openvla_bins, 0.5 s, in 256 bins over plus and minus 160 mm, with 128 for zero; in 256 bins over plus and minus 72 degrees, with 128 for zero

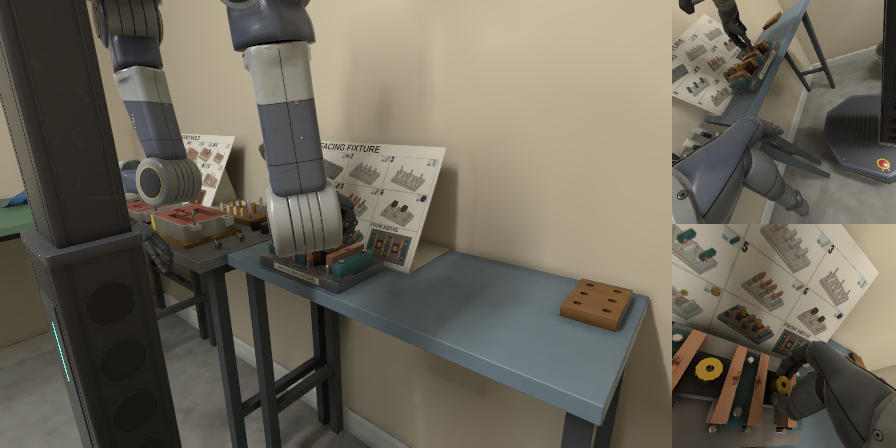R -5 31 909, 4 96 29, 87 -18 45, 24, tips 15 28 124, 24 66 125, 6 68 124, -11 43 56, -22 42 51. L -464 106 962, 4 95 30, -100 4 1, 96, tips 15 12 123, 21 -106 124, 4 -106 125, -13 -107 122, -28 -104 102. Base. Camera 1203, -4 -95 -30

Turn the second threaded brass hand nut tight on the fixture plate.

127 129 126 124 32 99 79 128 127 128 128 129 128 128 129 129 128 126 133 128 127 131 128 128 128 128 128 128 255 128 128 128 128 128 128 128 128 128 128 128 128 128 128 128 128 128 128
